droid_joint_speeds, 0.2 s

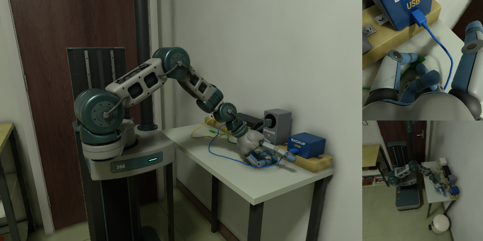R joints 24 -121 55 84 29 7 167, 311 510 2, 43 51 -74, 23 -86 -46, 4, tips 0 -30 159, 118 0 143, 0 -8 141, 24 0 98. Torso joints 553. Base. Camera 893 -165 421, -85 44 -28, 46 89 -1

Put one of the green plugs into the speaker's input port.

[0.00, 0.00, 0.00, 0.00, 0.00, 0.00, 0.00, 1.00, 0.000, 0.041, -0.012, 0.000, 0.000, 0.000, 0.000, -0.002, 0.005, 0.000, 0.000, 0.000, 0.000, 0.000, 0.000, 0.00]
